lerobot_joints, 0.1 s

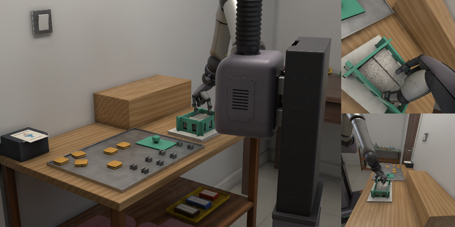R joints 155 35 -50 110 51 -18 -89, 320 -474 888, -24 8 -97, 93 -26 -26, 30, tips 12 10 105, 12 68 106, 6 38 53, -8 36 46. Torso joints 766. Base. Camera -209 1184 1421, 36 -89 -30, -93 -37 -1
{"j1.pos": 155.2, "j2.pos": 34.9, "j3.pos": -49.6, "j4.pos": 109.9, "j5.pos": 51.0, "j6.pos": -18.2, "j7.pos": -89.3, "grip.pos": 38, "thumb_x.pos": 12.5, "thumb_y.pos": 9.8, "thumb_z.pos": 104.6, "index_x.pos": 12.3, "index_y.pos": 67.6, "index_z.pos": 105.7, "middle_x.pos": 5.6, "middle_y.pos": 37.8, "middle_z.pos": 52.7, "ring_x.pos": -8.4, "ring_y.pos": 35.8, "ring_z.pos": 46.5, "t1.pos": 766.2, "forward.pos": 0.0, "left.pos": 0.0, "turn_left.pos": 0.0}

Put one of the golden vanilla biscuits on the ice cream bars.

{"j1.pos": 156.7, "j2.pos": 32.1, "j3.pos": -46.5, "j4.pos": 112.0, "j5.pos": 48.6, "j6.pos": -19.3, "j7.pos": -91.5, "grip.pos": 40, "thumb_x.pos": 12.6, "thumb_y.pos": 9.0, "thumb_z.pos": 104.6, "index_x.pos": 12.3, "index_y.pos": 69.3, "index_z.pos": 105.6, "middle_x.pos": 5.6, "middle_y.pos": 37.4, "middle_z.pos": 57.2, "ring_x.pos": -8.4, "ring_y.pos": 33.7, "ring_z.pos": 53.2, "t1.pos": 766.3, "forward.pos": 0.0, "left.pos": 0.0, "turn_left.pos": 0.0}
